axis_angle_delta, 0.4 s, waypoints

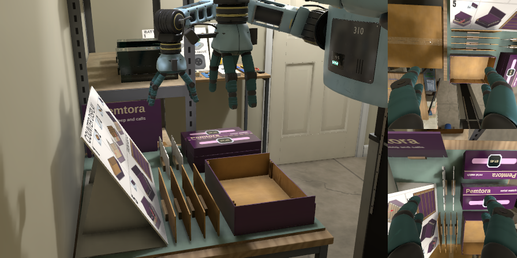R 545 -222 222, 0 0 -100, -100 1 0, 112, tips 19 -66 131, 19 66 131, -19 66 131, -19 -66 131. L 502 176 332, 0 0 -100, 0 -100 0, 112, tips 19 66 131, 19 -66 131, -19 -66 131, -19 66 131. Base. Camera 750 890 525, -22 -92 -34, -97 24 -2

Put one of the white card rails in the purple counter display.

right position: 2.4 0.0 -6.1; rotation: 0.08 0.23 -0.97 0.5; gripper: 8.3; thumb: 0.0 1.8 -0.1; index: 0.0 -1.7 -0.1; middle: 0.0 -1.7 -0.1; ring: 0.0 1.7 -0.1
left position: 0.6 2.4 -2.9; rotation: 0.00 0.00 1.00 21.1; gripper: 8.4; thumb: 0.0 -1.8 0.0; index: 0.0 1.7 0.0; middle: 0.0 1.7 0.0; ring: 0.0 -1.7 0.0
base: 0.0 0.0 0.0
